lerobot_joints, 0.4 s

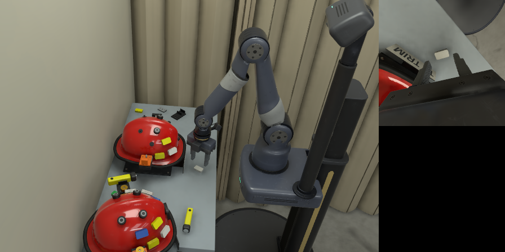R joints -2 27 122 0 30 -58, 345 8 59, 0 0 -100, -86 50 0, 54. Torso joints 495. Base. Camera 362 1166 1125, 2 -79 -61, -100 -7 5
{"j1.pos": -1.6, "j2.pos": 27.2, "j3.pos": 122.4, "j4.pos": 0.0, "j5.pos": 30.1, "j6.pos": -58.2, "grip.pos": 49, "t1.pos": 494.8, "forward.pos": 0.0, "left.pos": 0.0, "turn_left.pos": 0.0}

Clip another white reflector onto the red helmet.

{"j1.pos": -1.7, "j2.pos": 30.7, "j3.pos": 122.7, "j4.pos": -0.2, "j5.pos": 26.3, "j6.pos": -57.9, "grip.pos": 49, "t1.pos": 494.7, "forward.pos": 0.0, "left.pos": 0.1, "turn_left.pos": 0.0}
